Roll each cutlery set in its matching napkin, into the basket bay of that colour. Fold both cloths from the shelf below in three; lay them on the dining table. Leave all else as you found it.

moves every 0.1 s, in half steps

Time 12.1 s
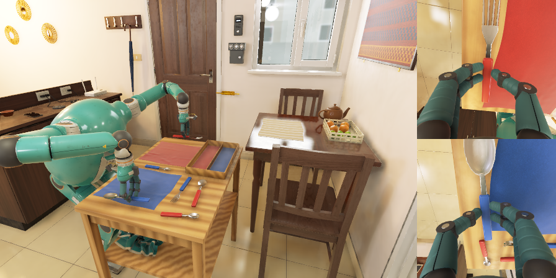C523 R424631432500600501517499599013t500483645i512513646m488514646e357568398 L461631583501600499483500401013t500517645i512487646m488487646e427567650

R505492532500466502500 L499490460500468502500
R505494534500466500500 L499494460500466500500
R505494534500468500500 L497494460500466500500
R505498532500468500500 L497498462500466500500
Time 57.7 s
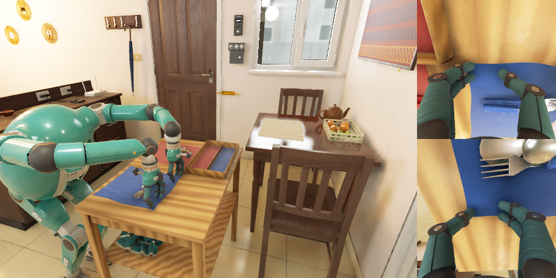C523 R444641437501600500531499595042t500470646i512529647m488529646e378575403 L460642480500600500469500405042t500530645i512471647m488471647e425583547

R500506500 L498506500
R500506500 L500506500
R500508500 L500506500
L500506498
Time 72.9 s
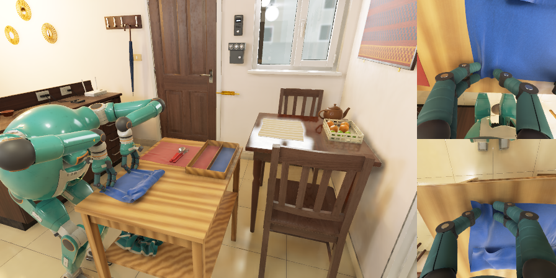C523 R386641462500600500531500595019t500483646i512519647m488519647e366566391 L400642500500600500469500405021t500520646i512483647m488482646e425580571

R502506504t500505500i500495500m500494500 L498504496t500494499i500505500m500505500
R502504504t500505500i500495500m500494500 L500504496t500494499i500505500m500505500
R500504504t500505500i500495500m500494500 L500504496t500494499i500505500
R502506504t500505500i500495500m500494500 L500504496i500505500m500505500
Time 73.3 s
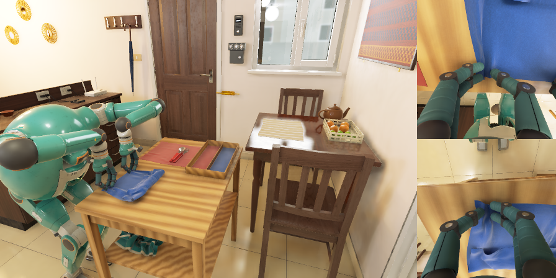C523 R386641463501600500530500595008t500488645i512514647m488514647e367566392 L400642499500600500469500405011t500515646i512488647m488487646e425580569

R502504504t500505500i500495500m500494500 L500504496t500495500i500505500m500505500
R500504502t500505500i500495500m500494500 L500504496t500495500i500505500
R500506500t500505500i500494500m500494500 Lt500495500i500505500m500505500
Rt500505500i500494500m500493500 Lt500495500i500505500m500505500
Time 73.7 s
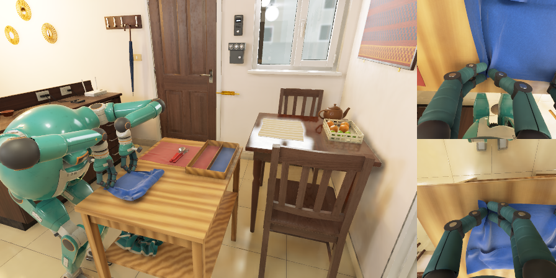C523 R386641464501600500530499595000t500494646i512509647m488510647e368566393 L399642498500600500469500405002t500511646i512493647m488492647e425580568

R500506498t500505500i500494499m500499499 L500506502t500499500i500505500m500505500
Rt500502499i500497499m500497499 Li500505500m500505500
R500506498t500512494i500489495m500489495 Lt500500499m500505500
R500504498t500521488i500482491m500481492 L500504502t500493497i500504498m500504498
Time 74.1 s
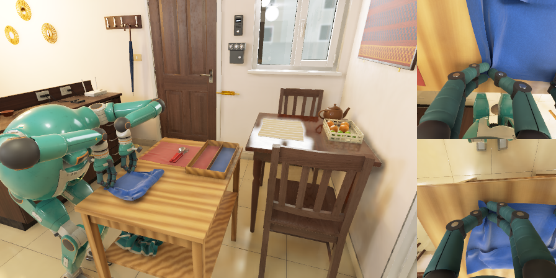C523 R386641464501600500530500595000t500495646i512508648m488508647e368566393 L400642498500600500469500405000t500512646i512497647m488496647e425580568

Rt500527483i500476488m500477488 Lt500482492i500511494m500511494
R498504498 L500504500t500473486i500518490m500517490
Rt500524484i500478489 Lt500472484i500519489m500518490
R500504498i500483490
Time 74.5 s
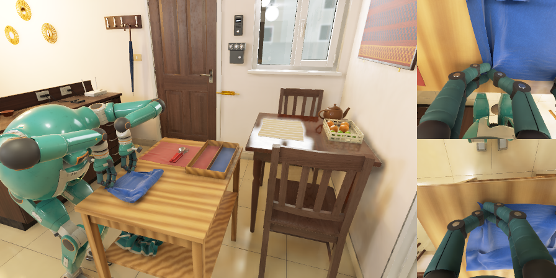C523 R386641464501600500530500595000t500498645i512502646m488507647e368566393 L399642498500600500469500405000t500509645i512499646m488498646e425580568

hold
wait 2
R500498498 L500498500
R502490498 L502490500
R506478498i500484491m500482490 L506478500
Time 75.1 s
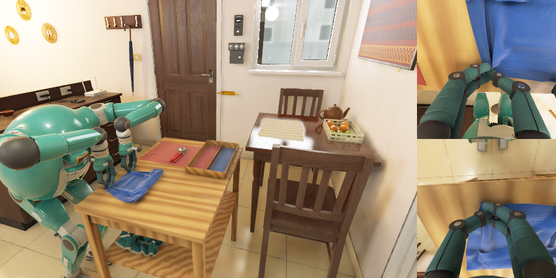C523 R386640464500600500530500595000t500504642i512500644m488497642e367566393 L400641498500600500469500405000t500505644i512499646m488502644e425580568

R508464497t500516489m500489494 L508466499t500478486
R512454495500502502500 L512458497i500519489
R518450495 L516454495
R525452492500500504500 L521456492500498504500
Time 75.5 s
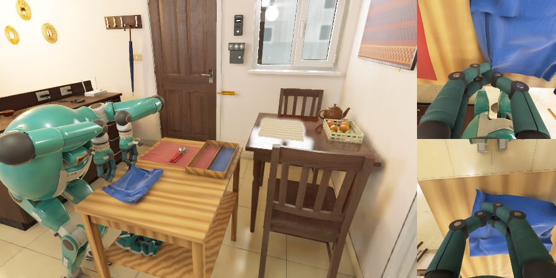C523 R389631463499600500531500595000t500504642i512500644m488497642e365562392 L402633498500600500469500405000t500504644i512499646m488505643e424575569

R529454490500500506500 L525458490502498506500
R533460489502500506500t500501499i500496499m500500501 L531460490502500506500
R537464489502500506500e498486504 L535464489502502506500
R541466487503500508500t500499500i500498500m500502501 L539468487502500506500
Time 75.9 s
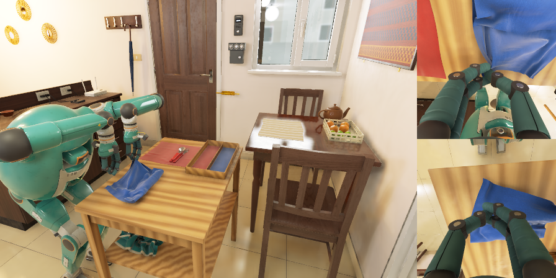C523 R396621460495600502531500595000t500502642i512501645m488498644e365559393 L409624495495600502469500405000t500504644i512499646m488505643e424572568

R545470484503500508500t500497501i500501501m500504502 L539474487503500508500
R547480482503500508500t500495501i500503501m500506502 L543480485503500508500
R549486482503500508500t500493502i500504501m500508503 L547484484503500508500
R551490484503500508500 L549488484503500508500e500494480
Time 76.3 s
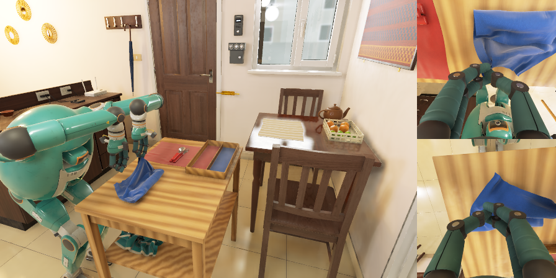C523 R405616457489599504531500595000t500501642i512502645m488498644e367560395 L417619493490599503469500405000t500504644i512499646m488505643e424572564

R553492484503500508500t500495502i500503501m500507503 L549492484503500508500
R553496482503500508500t500495501 L549496484503500508500
R553500482503500510500 L549500484503500510500
R551508484501500510500t500494501m500508503 L547506484503500510500
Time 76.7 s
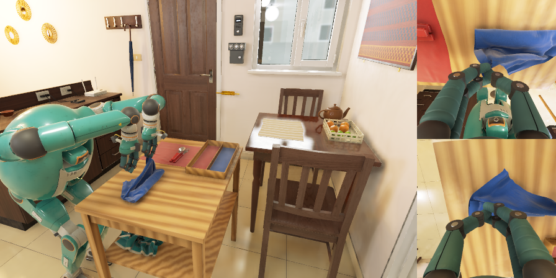C523 R418615453481598506531500595000t500500641i512502645m488498643e373562400 L429618489482598506469500405000t500504644i512499646m488505643e425572558

R549516484501500508500i500504502 L545516484505500508500
R547526484502500506500t500494502e524516530 L543524485502500506500e499492466
R543532485502500506500t500494502m500509504 L541528485502500506500
R539536487503500508500i500505502m500510504 L537530487503500508500
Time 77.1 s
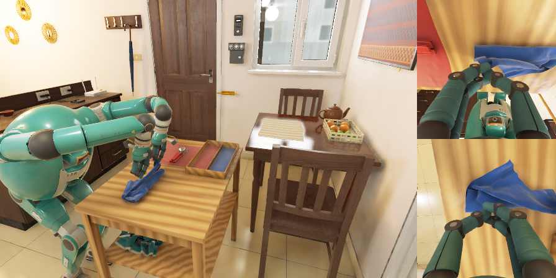C523 R428620450475596508531500595000t500500641i512502645m488498643e378567407 L439623486475597508469501405000t500504644i512499646m488505643e424572549

R535540489503500508500t500493502 L533536489503500508500
R531546490502500506500m500511504 L531540492502500506500
R525546492500500506500t500493502 L525542492502500506500t500479487
R520544494500500504500i500506503 L517542493
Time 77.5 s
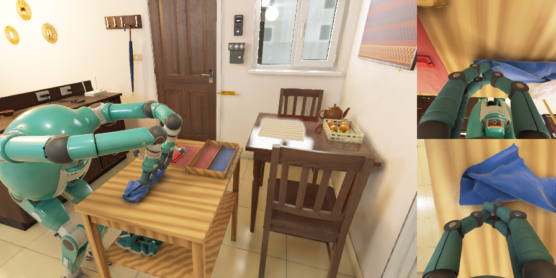C523 R435629448469594510531500595000t500499640i512502645m488498642e384574414 L445631484470595511469501405000t500504644i512499646m488505643e424578541

R514540495500500502500m500511505 L514536495500500502500
R508528495500500502500 L510526497500500502500
R506516500 L506516498
R502508500i500502500 L502506500
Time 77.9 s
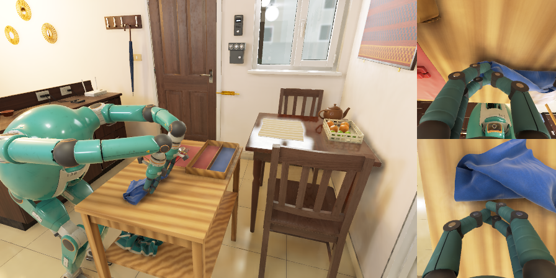C523 R437635447467594510531501595000t500499640i512507647m488498643e385579417 L447637483468594511469500405000t500504644i512499646m488505643e424582538

R500504500500500500500i500501500
Ri500499499
Ri500498499
R500498500t500493502
R496490500500498498500t500487503i500504500m500517505
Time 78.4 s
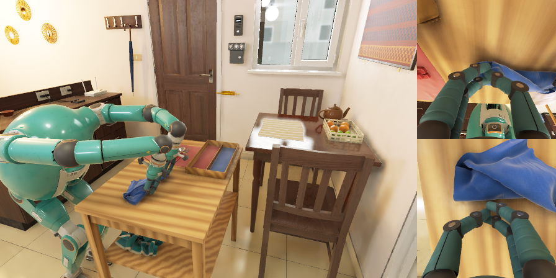C523 R437636447467594510531501595000t500498640i512507647m488497643e386579417 L448638483468594511469500405000t500504644i512499646m488505643e424582538

R492480501500496494500t500475504i500515501m500528506
R482468501499492488500t500469504i500522500m500533506e479466462
R470462506499488482500i500519500m500527503e468458446
R455472516498486478500t500488501m500514500e461460441
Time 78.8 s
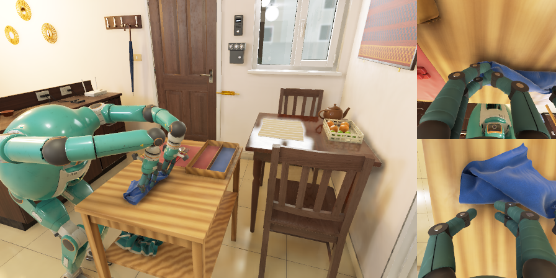C523 R434630447475597508525499597037t500471644i512524647m488526648e381573410 L448637483468594511469500405000t500504644i512499646m488505643e424581538

R446484526498482476500t500497501i500505500m500505499
R435494537496480478500i500501500
R432494548496480478500t500502501m500499500
R434498549497482482500m500499499
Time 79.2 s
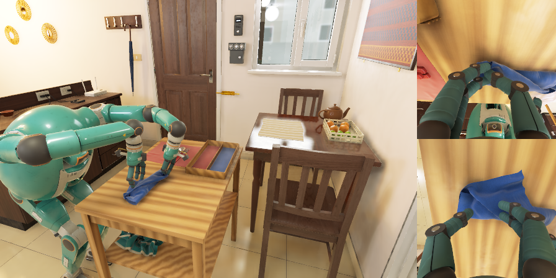C523 R420628455492600502511498599045t500468645i512529647m488531647e373567399 L448637483468594511469500405000t500504644i512499646m488505643e424582538

R445498544497486488500t500502500m500498499
R462500531497490492500
R477500518498494496500t500501500m500499500e498488502
R489500509
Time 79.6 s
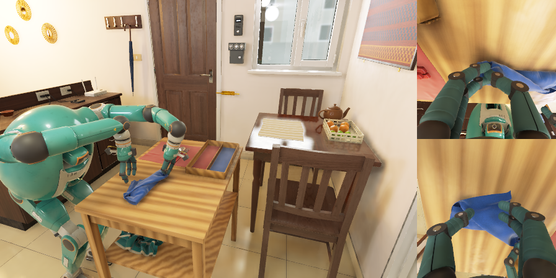C523 R412628462500600500503500600042t500470645i512529647m488529647e372564399 L448637483468594511469500405000t500504644i512499646m488505643e424582538

hold
Rt500501501m500499500
hold
hold
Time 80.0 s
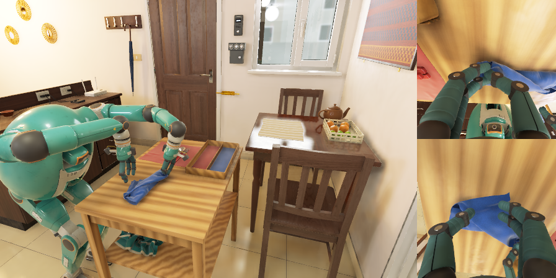C523 R411628462500600500503500600041t500470646i512529647m488529647e372564399 L448638483468594511469500405000t500504644i512499646m488505643e424582538

Rt500494502i500506502m500506502
Rt500479504i500521503m500521503
Rt500465502i500534502m500534502
Rt500461498i500535499m500535499
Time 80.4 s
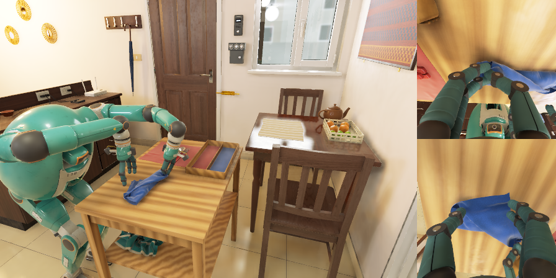C523 R411628462500600500503500600090t500446650i512553651m488552650e372564399 L448637483468594511469500405000t500504644i512499646m488505643e424582538

Rt500475496i500525496m500525497
Rt500485496i500515496m500516496
Rt500493498m500508498
hold
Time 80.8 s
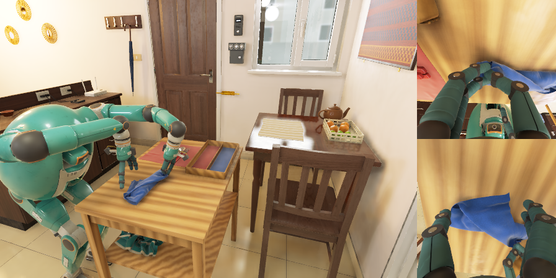C523 R411628462500600500503500600126t500424646i512573647m488573647e372564399 L448637483468594511469500405000t500504644i512499646m488505643e424582538

Rt500499500
Rt500505500i500496500m500496500
R500502500t500513500i500488500m500488500
R500502502i500488500
R500504502t500510499i500489499m500489499
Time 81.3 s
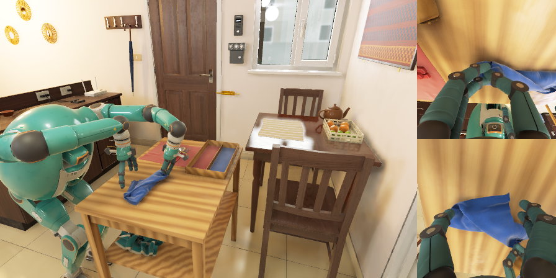C523 R411628462500600500503500600112t500434646i512563647m488564647e372564399 L448637483468594511469500405000t500504644i512499646m488505643e424582538

R502506502500498500500t500507500i500489500m500489500
R502508504t500506500i500488500m500489500
R500508504t500506500i500487500m500488500
R500508504500498500500t500506500i500488500m500489500
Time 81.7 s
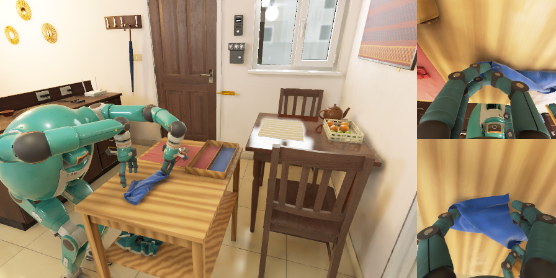C523 R412629463500600500502500600091t500442646i512550647m488551647e373565399 L448637483468594511469500405000t500504644i512499646m488505643e424582538

R500510504t500507500i500488500m500488500
R500510504t500508500i500488500m500488500
R500508504502498500500t500509500i500488500m500488500
R502508504t500510500i500488500m500488500
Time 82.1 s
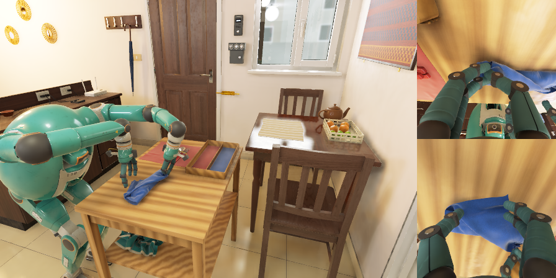C523 R412632464499600500500500600068t500451646i512536647m488538647e373566400 L448637483468594511469500405000t500504644i512499646m488505643e424582538

R502508504t500510500i500494500m500488500
R500508504500498500500t500509500i500495500m500495500
R500508504t500511500i500496500m500495500
R500510504t500512500
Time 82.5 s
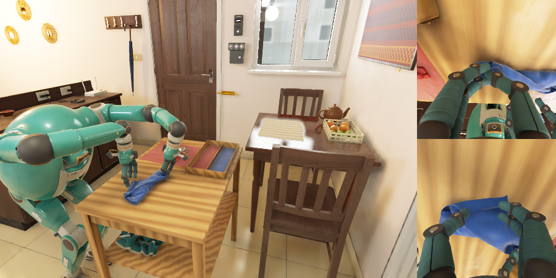C523 R412633465500600501499499600049t500463646i512529647m488528647e374567400 L448637483468594511469500405000t500504644i512499646m488505643e424582538

R502510504500498498500t500503499m500496499
R500508504t500510497i500490498m500490498
R500508504t500503500i500499500m500498500
R502510504500498500500t500511498i500494499m500494499
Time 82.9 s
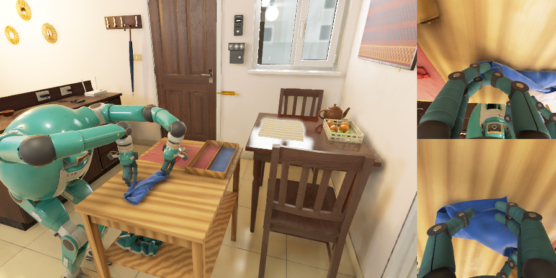C523 R412635466500600500498500600032t500472644i512522646m488521646e375568401 L447637483468594511469500405000t500504644i512499646m488505643e424582538

R502510504t500500501i500504501m500505501
R500508504
R500508504500498500500
R500508504
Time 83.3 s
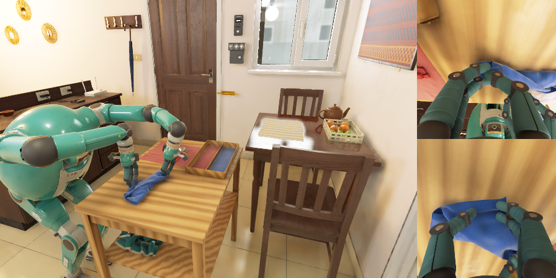C523 R412637467500600500497500600035t500473645i512525647m488525647e376569401 L447637483468594511469500405000t500504644i512499646m488505643e424582538

R500508504
R500510504500498500500
R502510504
R502508504
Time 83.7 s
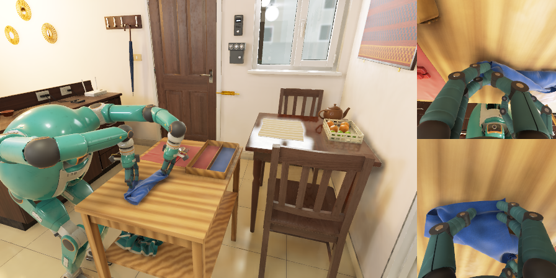C523 R413639468500600500495500600036t500473645i512526647m488526647e376571402 L448637483468594511469500405000t500504644i512499646m488505643e424582538

R500506504500498500500
R500504502
hold
R500502500
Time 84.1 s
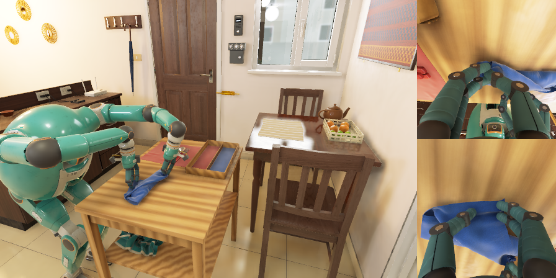C523 R413640468500600500495500600036t500473645i512526647m488526647e377571403 L448637483468594511469500405000t500504644i512499646m488505643e424582538

hold
hold
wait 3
R500502500
R500504500
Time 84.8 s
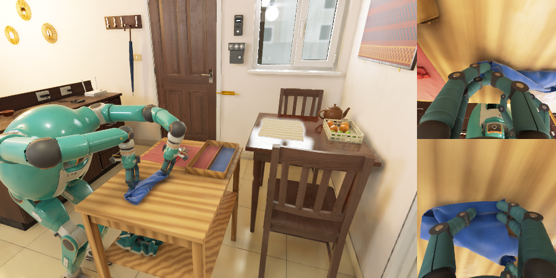C523 R413641468500600500495500600036t500473645i512526647m488526647e377571403 L448637483468594511469500405000t500504644i512499646m488505643e424582538

R500506500
R500506500
R500506500
hold
Ri500501500
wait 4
Rt500501500
Ri500501500
Rt500501501
Ri500502501
hold
Ri500501500
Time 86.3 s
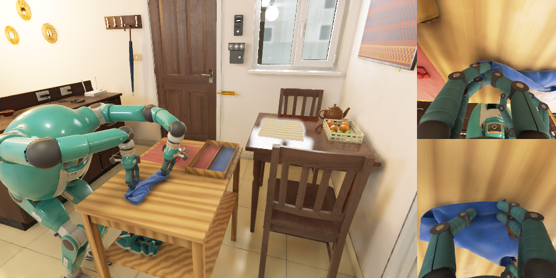C523 R413641468500600500495500600036t500473646i512527646m488526647e377572403 L447637483468594511469500405000t500504644i512499646m488505643e424582538

hold
Ri500499500
Ri500499500
hold
Rt500504500i500497500m500497500
R500506498t500506500i500495500m500495500
hold
R500506496t500506500i500495500m500495500
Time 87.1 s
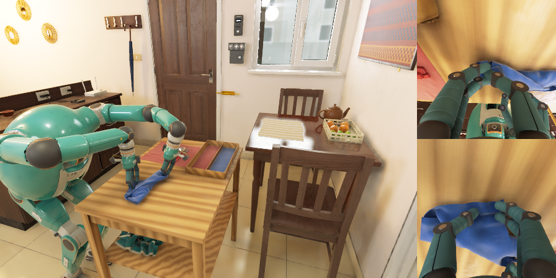C523 R413641468501600500495500600027t500478646i512522646m488522647e377572403 L447637483468594511469500405000t500504644i512499646m488505643e424582538

Rt500506500i500495500m500495500
R500504496t500506500i500495500m500495500
R500506496t500505500i500495500m500495500
R500506496t500505500i500495500m500495500
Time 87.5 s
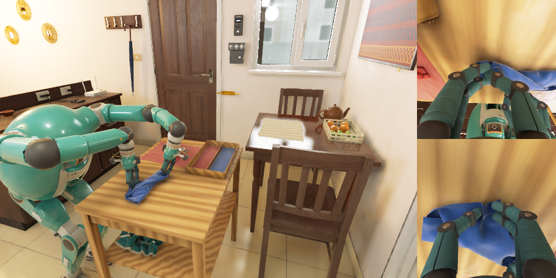C523 R413641467500600500495500600016t500484646i512517646m488517647e377572402 L447637483468594511469500405000t500504644i512499646m488505643e424582538

Rt500505500i500495500m500495500
R500506496t500505500i500495500m500495500
Rt500505500i500495500m500495500
R500506496t500504500i500495500m500495500
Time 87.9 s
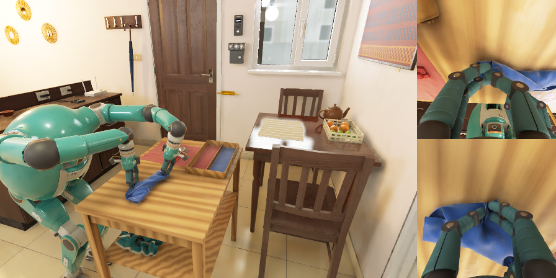C523 R413641466501600500494500600003t500490645i512511646m488511647e376572402 L447637483468594511469500405000t500504644i512499646m488505643e424582538

R500506496t500504500i500495500m500495500
Rt500504500i500495500m500495500
Rt500504500i500495500m500495500
Rt500504500i500495500m500495500
R498506498t500499500i500494500m500494500
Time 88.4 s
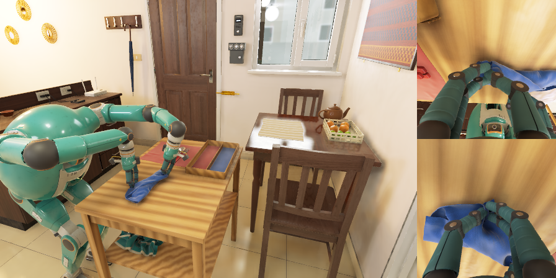C523 R413641466501600500494500600000t500493646i512507647m488507647e376572401 L447637483468594511469500405000t500504644i512499646m488505643e424582538

Rt500500499i500493499m500493499
Rt500504498i500497498m500496498
Rt500510497i500495497m500495497
R500506498t500514495i500492496m500492496
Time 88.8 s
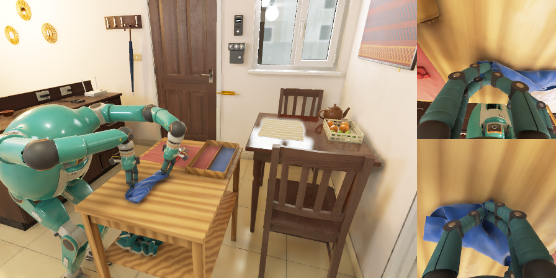C523 R413641466501600501494500600000t500492646i512505647m488506647e376572401 L447637483468594511469500405000t500504644i512499646m488505643e424582538

Rt500514494i500491496m500490496
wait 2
Rm500490495
R500500500
R500498498
R498494494500502500500
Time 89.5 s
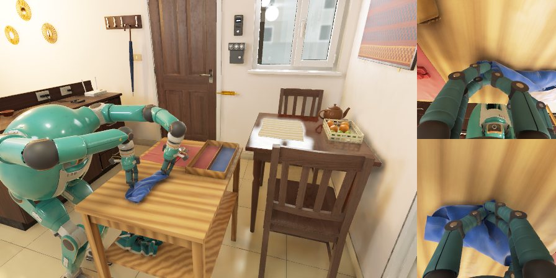C523 R413641466500600500495500600000t500493646i512505647m488506647e376572401 L448637483468594511469500405000t500504644i512499646m488505643e424582538

R497480488500504500500
R501462482500508502500
R504454474500514502500
R507454463500520500500
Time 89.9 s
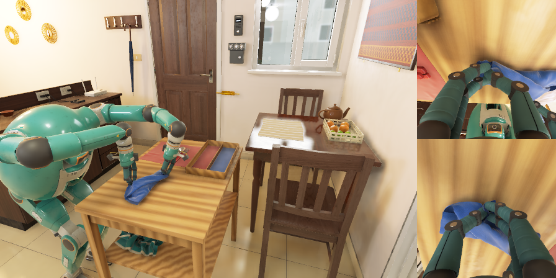C523 R413634462500600500501500600000t500493646i512505647m488506647e373569398 L448637483468594511469500405000t500504644i512499646m488505643e424582538

R511462459498524500500
R515470461498526502500
R519478464500526502500
R519484464500524504500
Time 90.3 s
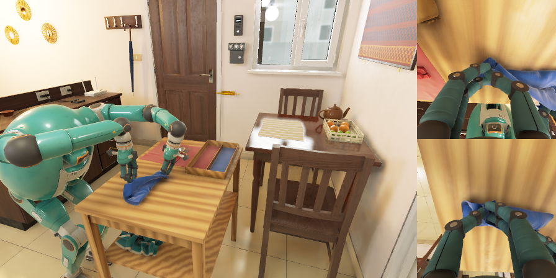C523 R416626453499600500520500598000t500494646i512505647m488507647e369566395 L447637483468594511469500405000t500504644i512499646m488505643e424582538

R521486464500524506500e496492498
R523490466503524508500e498494500
R524496472501524508500
R524500474501524508500
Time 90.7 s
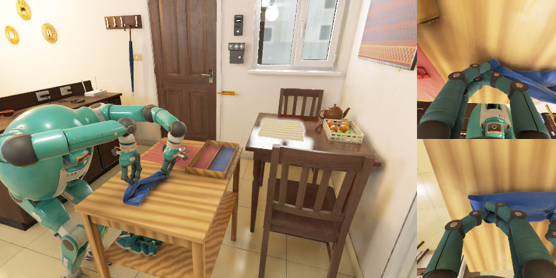C523 R421624446493600502538501593000t500494646i512505647m488507647e369565395 L448638483468594511469500405000t500502643i512499646m488504643e424582538

R526506476501524508500
R526512478499524508500
R528516480499522508500
R527520482499522508500
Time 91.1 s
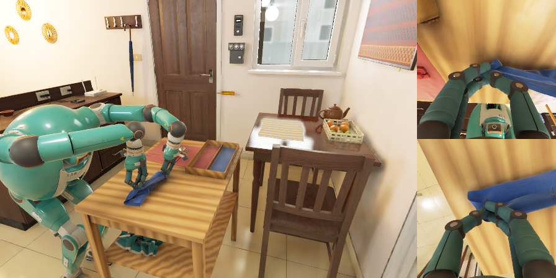C523 R427626441487599504554503584000t500494646i512505647m488507647e372568397 L447637483468594511469500405000t500502643i512499646m488504643e424582538

R527524484499524508500
R527526486498524506500
R523530488498522506500
R519532490498520506500 Lt500483489
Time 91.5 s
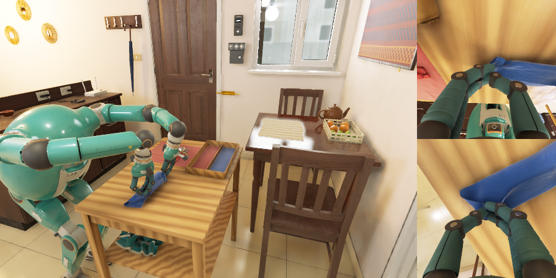C523 R432631438483598506566507575000t500494646i512505647m488507647e376572401 L448637483468594511469500405000t500500642i512506643m488504643e424582538

R516528495498516504500 Li500511493
R510518497498510502500
R504510498498504502500
R502504498
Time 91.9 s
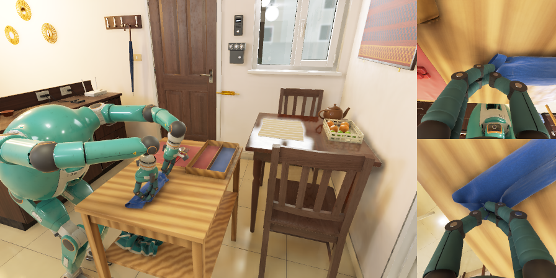C523 R435636437480598507573510568000t500494646i512505647m488507647e378575404 L448637483468594511469500405000t500500642i512506642m488504643e424582538

hold
Lt500490495i500503498m500506497
Lt500494497i500499500m500502499
Lt500499499i500496501m500498501
